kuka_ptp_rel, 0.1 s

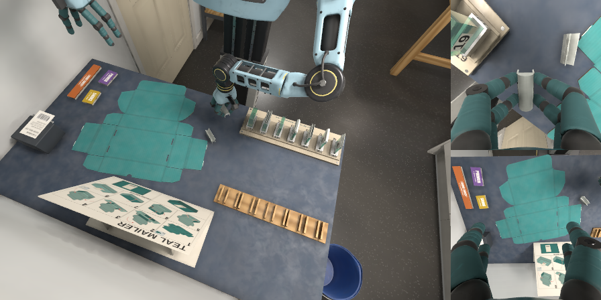R joints 89 93 -76 132 99 -100 -50, 333 -341 410, 0 0 -100, 0 100 0, 112, tips 19 -66 131, 19 66 131, -19 66 131, -19 -66 131. L joints 51 23 -108 113 -138 78 58, 232 25 91, 0 -1 -100, 73 -68 1, 17, tips 19 16 130, 19 -17 130, -19 -16 131, -19 17 130. Torso joints 879. Base. Camera 742 207 830, -41 -14 -90, -35 94 2

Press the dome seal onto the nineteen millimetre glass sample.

L: PTP_REL {A1 1.28, A2 2.03, A3 -1.22, A4 2.35, A5 -0.27, A6 -0.71, A7 -3.28}
L: GRIP(2.3)
